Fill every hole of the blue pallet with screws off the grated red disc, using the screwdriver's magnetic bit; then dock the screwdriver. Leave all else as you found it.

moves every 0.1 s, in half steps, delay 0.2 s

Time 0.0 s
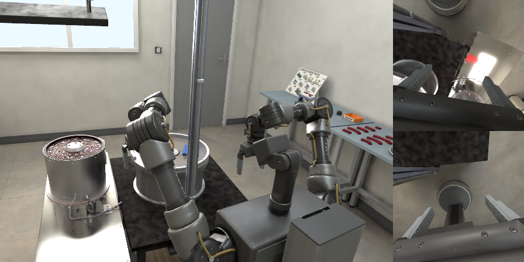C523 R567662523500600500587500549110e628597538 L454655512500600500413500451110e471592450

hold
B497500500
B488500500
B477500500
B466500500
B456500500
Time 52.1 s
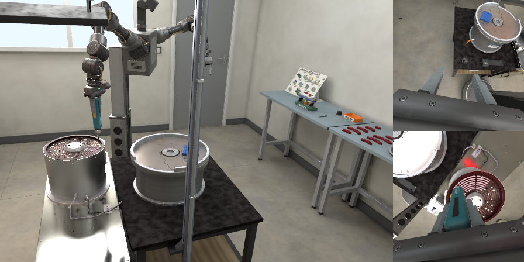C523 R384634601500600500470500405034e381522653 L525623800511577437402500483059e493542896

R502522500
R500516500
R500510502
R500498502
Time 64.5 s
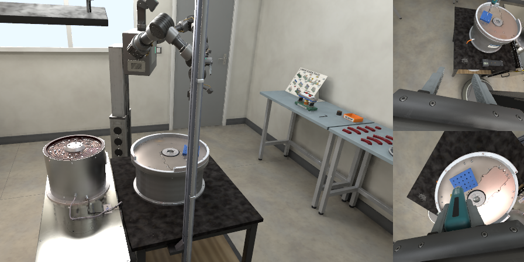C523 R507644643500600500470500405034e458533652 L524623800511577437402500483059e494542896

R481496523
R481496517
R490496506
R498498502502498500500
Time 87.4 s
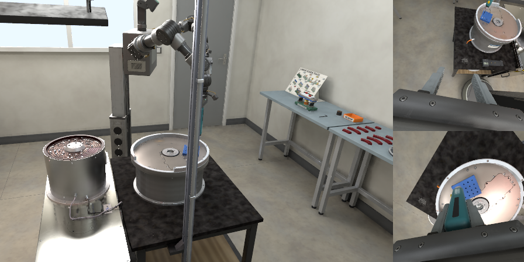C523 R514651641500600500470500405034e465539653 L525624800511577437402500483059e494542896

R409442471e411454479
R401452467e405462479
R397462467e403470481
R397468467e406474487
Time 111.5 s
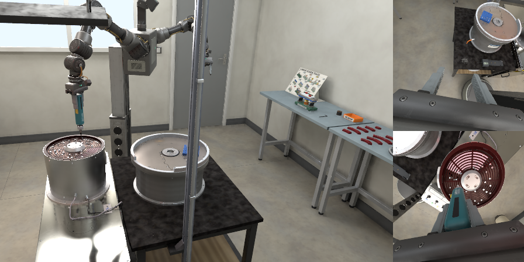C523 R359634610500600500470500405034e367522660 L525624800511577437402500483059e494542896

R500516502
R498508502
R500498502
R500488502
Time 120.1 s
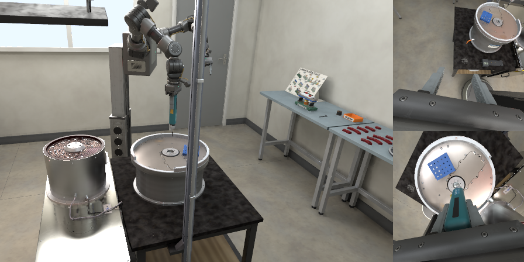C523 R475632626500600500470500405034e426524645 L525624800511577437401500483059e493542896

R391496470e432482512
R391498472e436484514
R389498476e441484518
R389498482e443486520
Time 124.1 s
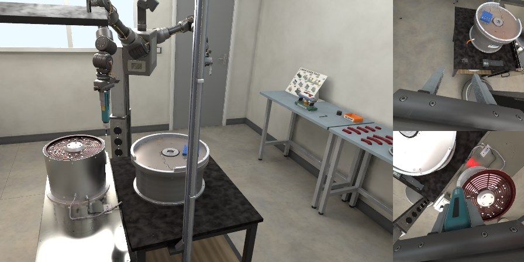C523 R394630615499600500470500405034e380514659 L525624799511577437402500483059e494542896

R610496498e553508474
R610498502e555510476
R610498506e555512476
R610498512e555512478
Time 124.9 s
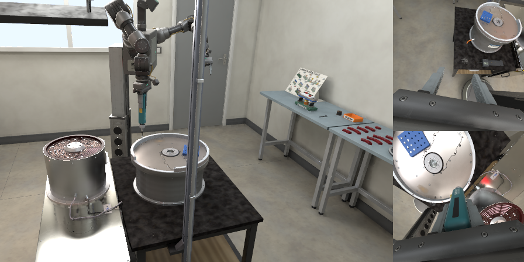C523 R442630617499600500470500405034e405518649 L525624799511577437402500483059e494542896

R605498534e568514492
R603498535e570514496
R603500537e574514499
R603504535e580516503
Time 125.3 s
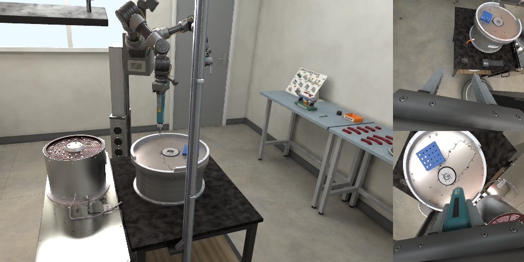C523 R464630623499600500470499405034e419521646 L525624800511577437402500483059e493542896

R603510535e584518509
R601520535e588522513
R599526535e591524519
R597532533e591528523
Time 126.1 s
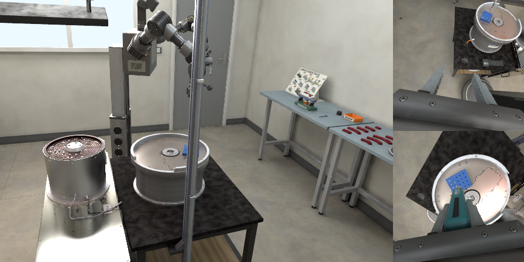C523 R508639638499600500470500405034e457531652 L525624800511577437402500483059e494542896

R504502502e504502502
Re498498500
hold
hold
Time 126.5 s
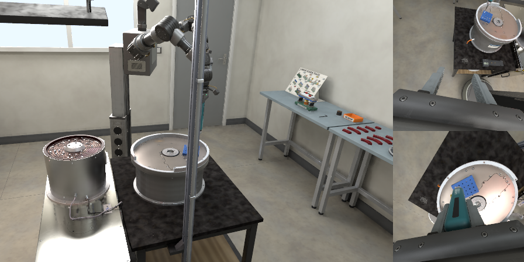C523 R515644640500600500470500405034e464535654 L525624800511577437402500483059e494542896

hold
R498514500
R496528500
R494532498
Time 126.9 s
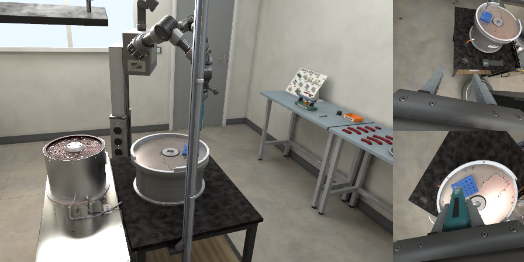C523 R514644640500600500470500405034e464535654 L525624800511577437402500483059e494542896

R496526498
R498520502
R500516502
R500514502
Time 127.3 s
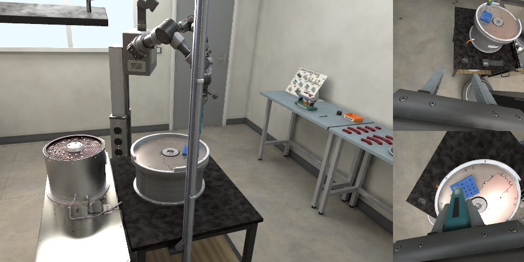C523 R514651640500600500470500405034e466539653 L525624800511577437402500483059e494542896

R500512500
R500506496
R500500492
R500498488
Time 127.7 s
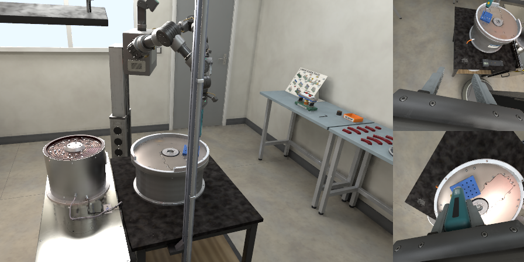C523 R514654640500600500470500405034e467542653 L525624800511577437402500483059e494542896

R500496486500500500500
R500490488
R498482492
R488464492
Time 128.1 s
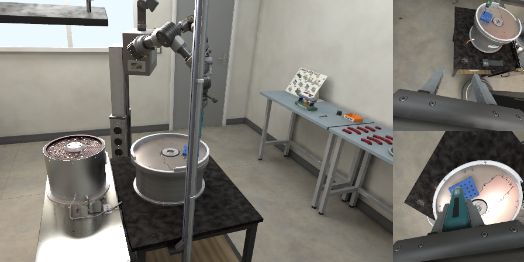C523 R514654638500600500470500405034e467543652 L525624800511577437402500483059e494542896

R474448493
R448440488e444452488
R423436481e423448483
R407442475e409454479
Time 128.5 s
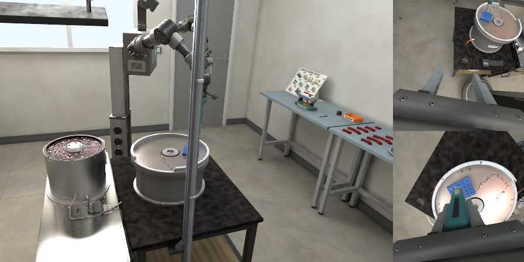C523 R512648636500600500470500405034e462538651 L525624800511577437402500483059e494542896

R401452471e405462481
R397462471e403468485
R395468474e406472489
R393478474e410478493
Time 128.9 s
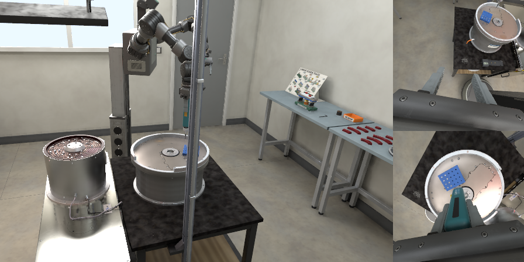C523 R493636630500600500470500405034e443528647 L525624800511577437401500483059e494542896

R393486472e416480499
R391492470e422480505
R391494470e426482509
R391498472e430484512
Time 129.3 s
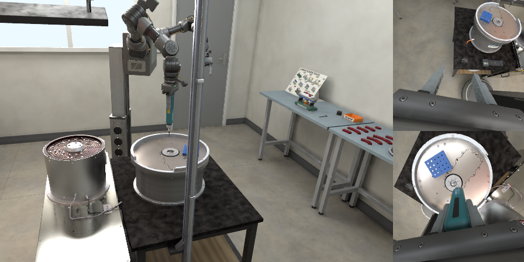C523 R471631624500600500470500405034e423523645 L525624800511577437402500483059e494542896

R391498474e436484514
R389498478e439482518
R389496482e441484520
R390496490e443486522
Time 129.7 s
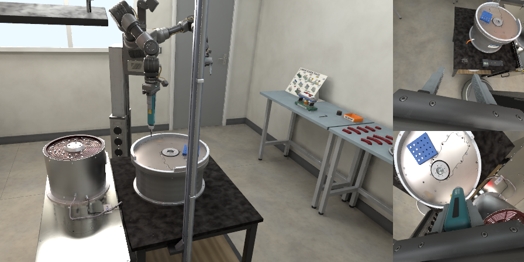C523 R447631617500600501470501405034e407520647 L525624800511577437401500483059e493542896

R388496494e445486524
R388496498e445486526
R388496504e447488528
R390498510e449490530
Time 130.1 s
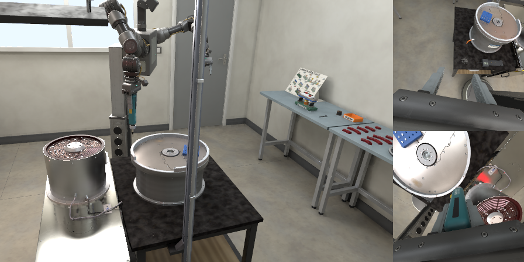C523 R423631614500600500470500405034e394517651 L525624800511577437401500483059e493542896

R390498514e449492530
R391496518e449492532
R391496522e449492534
R391498524e451496534
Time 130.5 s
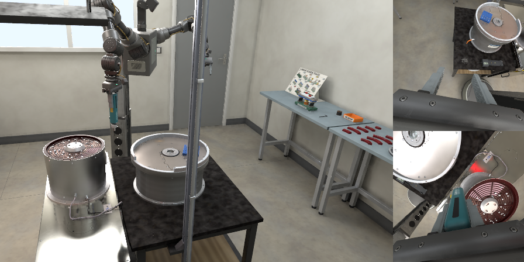C523 R399631615500600500470500405034e382515658 L525624800511577437401500483059e493542896

R391498524e453498534
R391496524e467496527
R395498522e489492516
R417508517e506498498
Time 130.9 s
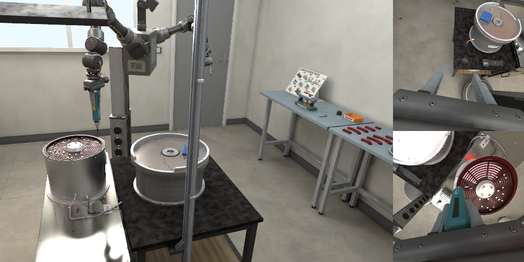C523 R375631620500600500470500405034e371514665 L525624800511577437402500483059e494542896

R440514512e504506492
R470510507e500506494
hold
hold
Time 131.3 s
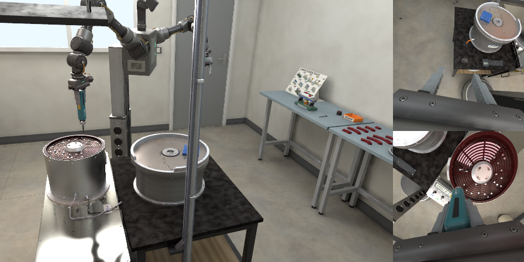C523 R356633623500600500470500405034e369514666 L524624800511577437402500483059e494542896

hold
hold
hold
R500512504
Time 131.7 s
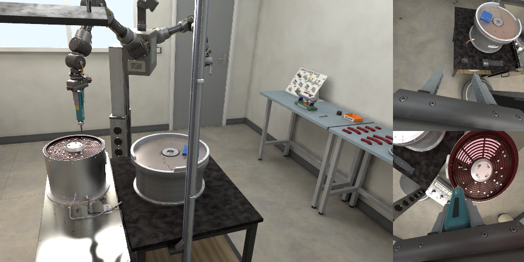C523 R355634624500600500470500405034e369515665 L525624800511577437402500483059e494542896

R500528508
R500530506
R500524502
R500516502
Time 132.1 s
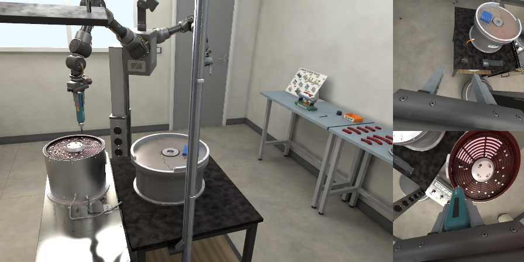C523 R355637625500600500470500405034e368517664 L525624800511577437402500483059e494542896

R500510502
R500498500
R500486500
R500470500
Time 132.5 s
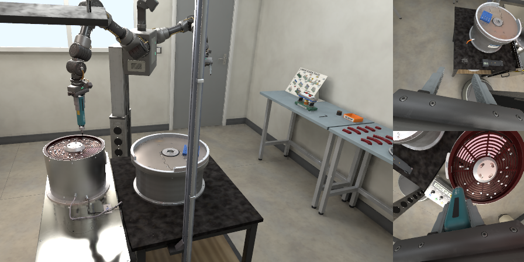C523 R355641625500600500470500405034e367519663 L525624800511577437402500483059e494542896

R506454500e528466511
R536448495e552460502
R568454488e548466502
R591474481
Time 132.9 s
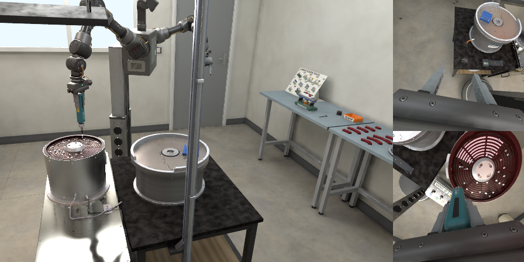C523 R356636625500600500470500405034e370515664 L524623799511577437402500483059e494542896

R599490479
R601498477500500498500
R601500477
R601500479
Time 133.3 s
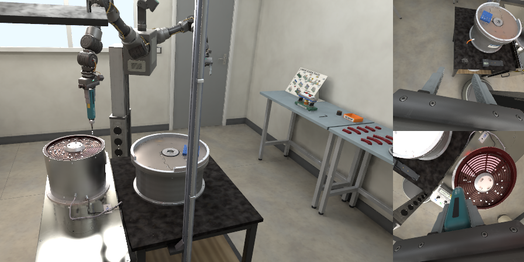C523 R373630621499600500470500405034e380510663 L525624800511577437402500483059e494542896

R601498481
R603496480
R603496482
R604498488e553506480
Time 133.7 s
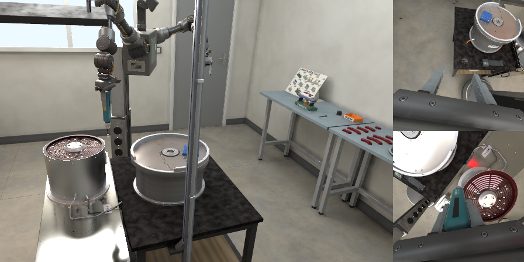C523 R395630616500600500470500405034e390510659 L524623800511577437402500483059e494542895

R602498495e555506482
R604498500e552506486
R604496508
R603496517
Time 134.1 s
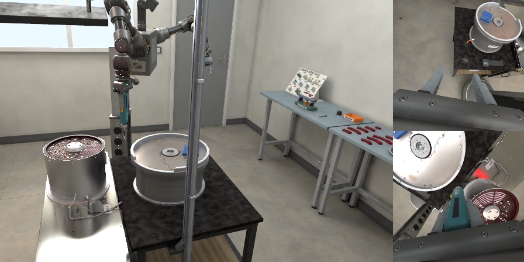C523 R418630614500600500470500405034e402511654 L525624800511577437402500483059e494542896

R601496521
R601498527
R599498531e556506496
R599500533e560506498
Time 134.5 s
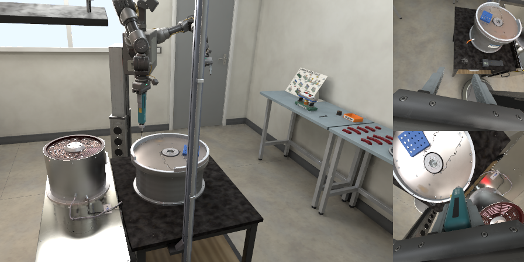C523 R441630617500600500470500405034e412513652 L525624800511577437402500483059e493542896

R597502535e560510498
R597506535e562516498
R597512535e566522498
R597520533e572528498
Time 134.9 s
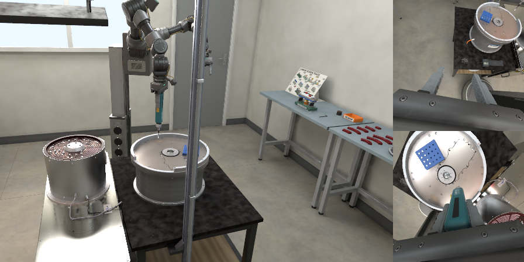C523 R462630623500600500470500405034e425515652 L525624800511577437402500483059e494542895

R595526531e574530499
R593532531e576534503
R585534529e574536507
R565534524e560534506
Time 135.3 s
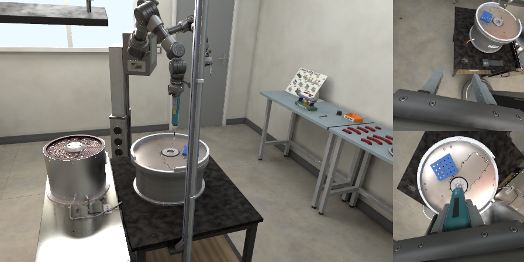C523 R484635631500600500470500405034e441520651 L525624800511577437402500483059e493542896

R545530516e544528503
R520518507
hold
hold
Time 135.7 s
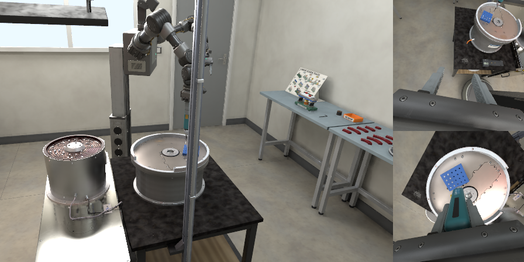C523 R498643636500600500470500405034e455528653 L525624800511577437402500483059e494542896

hold
hold
hold
R496514502
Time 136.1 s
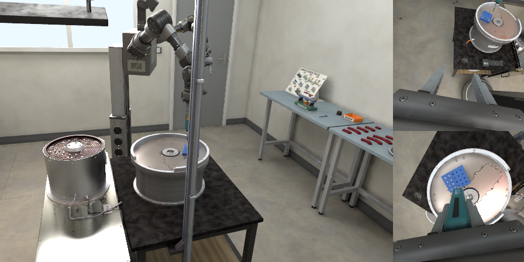C523 R499644636500600500470500405034e456528653 L525624800511577437402500483059e494542895

R492530502
R492532502
R496526500
R500520502
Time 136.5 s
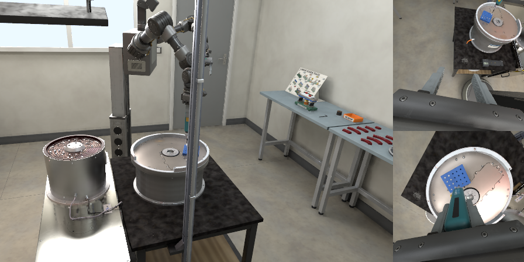C523 R498647636500600500470500405034e456531652 L525624800511577437402500483059e494542896

R502516502
R500514502
R500510500
R500504496
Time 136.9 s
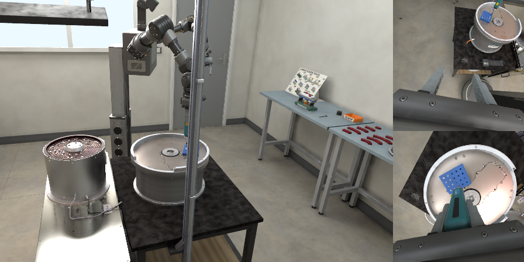C523 R498653636500600500470500405034e458534650 L525624800511577437402500483059e494542896

R500500492
R500498488
R500496488
R500490490
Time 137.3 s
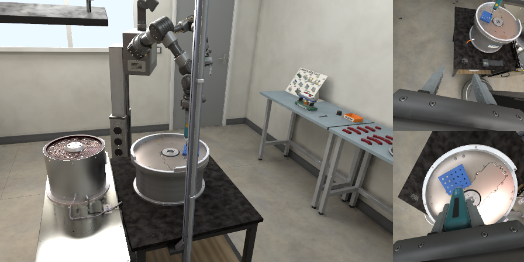C523 R498655635500600500470500405034e458536650 L525624800511577437402500483059e494542896

R498480490
R490466492
R476452493e474462507
R450440488
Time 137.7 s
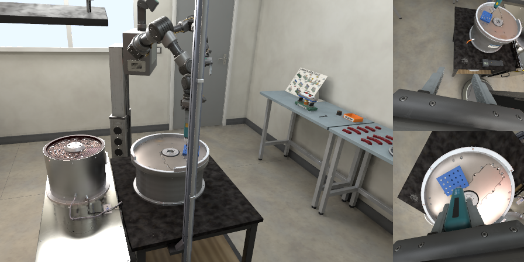C523 R498653633500600500470500405034e457535649 L525624800511577437402500483059e494542896

R427436482
R411444479
R403454473e422458503
R399462471e426460507
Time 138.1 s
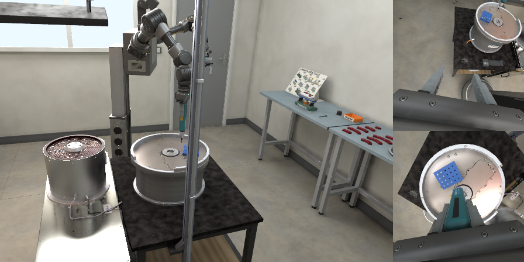C523 R489641630501600500470500405034e446526650 L525624800511577437401500483059e494542895

R399468473e428466508
R397476473e430474506
R395484474e434480506
R395490472e442484508
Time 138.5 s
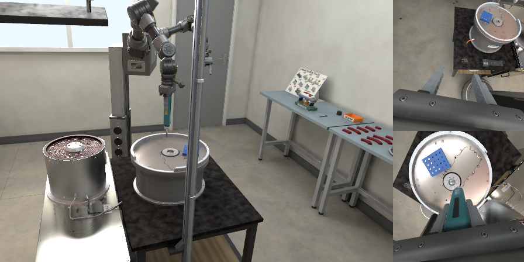C523 R468633624501600500470500405034e429517650 L525624800511577437401500483059e494542896

R393494472
R395498476
R395498480
R393496486
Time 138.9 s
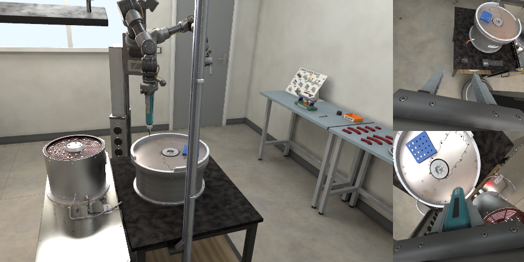C523 R445631617501600500470500405034e415514651 L525624800511577437402500483059e494542896

R390496490e454492514
R390498496
R392496502
R394496508
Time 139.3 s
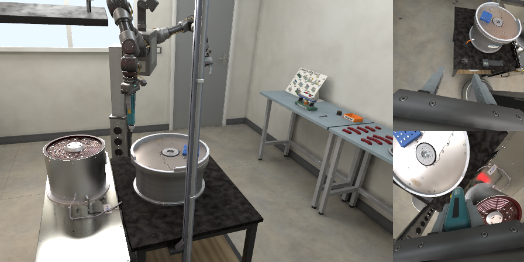C523 R422631614501600500470501405034e403513653 L525624800511577437401500483059e493542896

R392498510
R390498510
R390496510
R390496512e460502513
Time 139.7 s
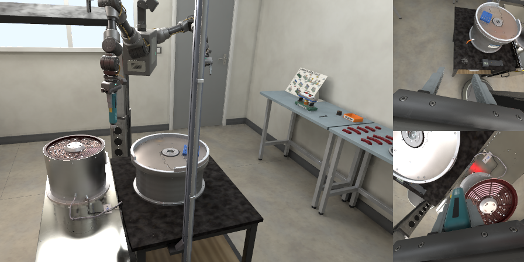C523 R398631614501600500470500405034e392512657 L525624800511577437402500483059e493542896

R394498512
R394498510
R396500510
R414506509
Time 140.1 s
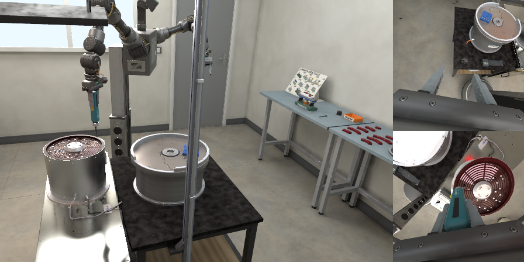C523 R374631616501600500470500405034e382512660 L525623800511577437402500483059e494542896

R442514508
R472510505
hold
R502498500
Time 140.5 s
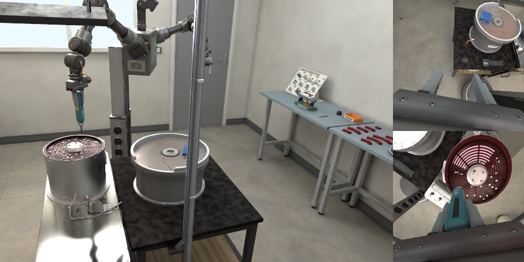C523 R356633618501600500470500405034e373516662 L524623800511577437402500483059e494542896

hold
R500500502
R500514500
R502528498
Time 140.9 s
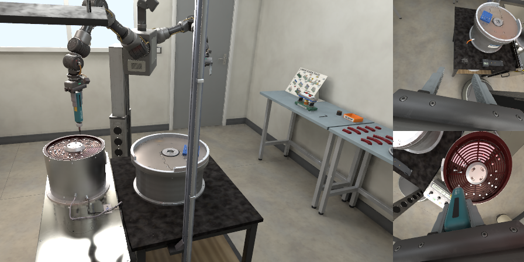C523 R355634618500600500470500405034e372517661 L525624800511577437402500483059e494542896

R502528498
R500524500
R500516500
R500508502
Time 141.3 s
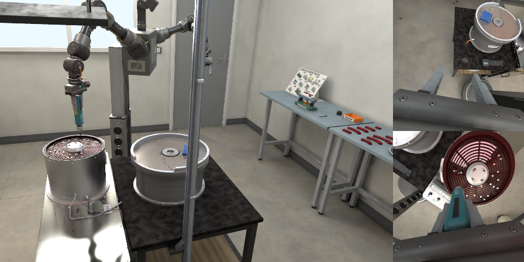C523 R355638617500600500470500405034e371520659 L524624800511577437402500483059e494542896

R500498502
R500488502
R500468502
R508452500
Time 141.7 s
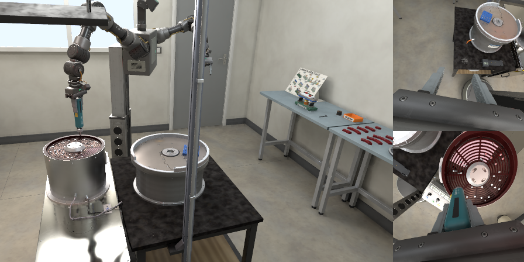C523 R355641617500600500470500405034e370522658 L525624800511577437402500483059e494542896

R538448499
R570456496
R594474493
R606490492e554482488
